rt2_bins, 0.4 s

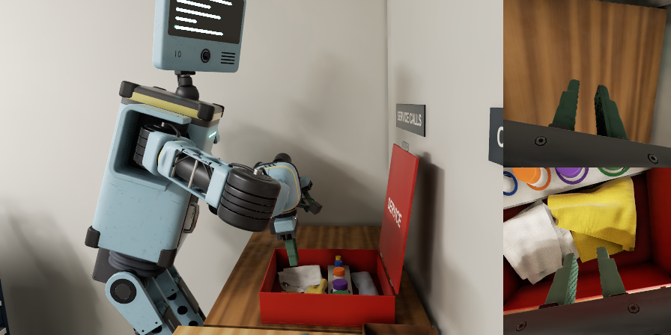R 357 -198 882, 14 -1 -99, -17 -99 -1, 24. L 466 319 877, 49 7 -87, 81 -40 43, 20. Base. Camera 285 -1179 1285, -2 99 -16, 100 1 -6

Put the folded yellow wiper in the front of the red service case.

0 124 137 118 128 128 128 199 128 128 128 128 128 128 209 128 128 128
